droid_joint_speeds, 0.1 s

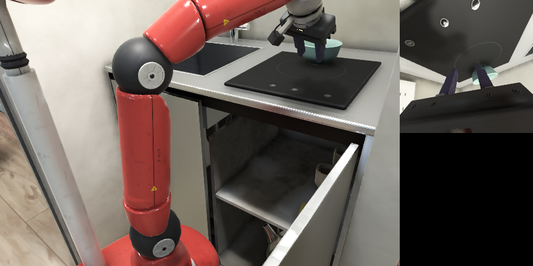R joints 15 0 -1 77 18 71 -14, 540 -71 935, 58 13 -80, 0 99 16, 42. Torso joints 185. Camera -141 -427 1137, 56 67 -50, 74 -67 -7

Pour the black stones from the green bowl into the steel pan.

[0.01, 0.25, -0.01, -0.06, 0.47, -0.74, -0.23, 0.62, 0.000]
